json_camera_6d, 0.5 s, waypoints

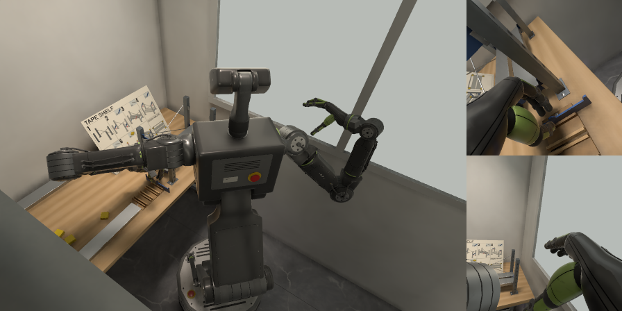R 298 -144 1081, -77 25 58, -20 -97 15, 96, tips 15 -12 123, 21 106 124, 4 106 125, -13 107 122, -28 104 102. L -365 113 1325, -8 72 69, -53 56 -64, 15, tips 15 -31 124, 23 -62 125, 7 -62 125, -10 -40 66, -22 -39 59. Base. Camera 1863, 8 -72 -69
{"right": {"position": [0.298, -0.144, 1.081], "rotation": [-0.601, -0.001, -0.799, -0.199, -0.968, 0.151], "gripper": 0.096, "thumb": [0.015, -0.012, 0.123], "index": [0.021, 0.106, 0.124], "middle": [0.004, 0.106, 0.125], "ring": [-0.013, 0.107, 0.122], "little": [-0.028, 0.104, 0.102]}, "left": {"position": [-0.365, 0.113, 1.325], "rotation": [0.847, 0.413, -0.334, -0.525, 0.559, -0.642], "gripper": 0.015, "thumb": [0.015, -0.031, 0.124], "index": [0.023, -0.062, 0.125], "middle": [0.007, -0.062, 0.125], "ring": [-0.010, -0.040, 0.066], "little": [-0.022, -0.039, 0.059]}, "base": [0.000, 0.000, 0.000]}

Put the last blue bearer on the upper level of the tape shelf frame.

{"right": {"position": [0.298, -0.144, 1.081], "rotation": [-0.601, -0.002, -0.800, -0.198, -0.968, 0.151], "gripper": 0.096, "thumb": [0.015, -0.012, 0.123], "index": [0.021, 0.106, 0.124], "middle": [0.004, 0.106, 0.125], "ring": [-0.013, 0.107, 0.122], "little": [-0.028, 0.104, 0.102]}, "left": {"position": [-0.367, 0.131, 1.343], "rotation": [0.846, 0.414, -0.335, -0.527, 0.558, -0.641], "gripper": 0.015, "thumb": [0.015, -0.031, 0.124], "index": [0.023, -0.061, 0.125], "middle": [0.007, -0.061, 0.125], "ring": [-0.010, -0.040, 0.066], "little": [-0.021, -0.039, 0.059]}, "base": [0.000, 0.000, 0.000]}
